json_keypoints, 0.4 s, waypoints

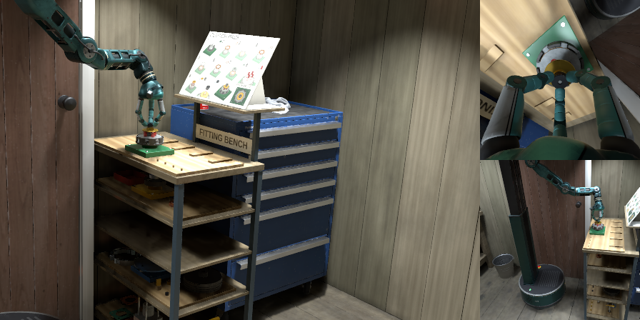R 610 -22 971, 0 0 -100, -28 96 0, 23, tips 0 -20 152, 18 10 152, -17 10 152. Base. Camera -872 -1739 1395, 74 63 -24, 66 -75 6
{"arm": {"points": [609.9, -21.9, 1091.1, 615.9, -42.5, 971.0, 603.6, -1.2, 971.1], "thumb": [0.0, -20.1, 151.8], "index": [17.5, 10.1, 151.9], "middle": [-16.6, 9.6, 152.0]}, "base": [0.0, 0.0, 0.000]}

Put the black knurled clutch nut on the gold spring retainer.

{"arm": {"points": [610.2, -21.7, 1090.8, 609.5, -35.9, 970.8, 611.1, -7.7, 970.8], "thumb": [1.0, 0.7, 140.9], "index": [-6.3, -6.8, 135.9], "middle": [7.7, -3.6, 137.6]}, "base": [-0.1, 0.0, 0.000]}
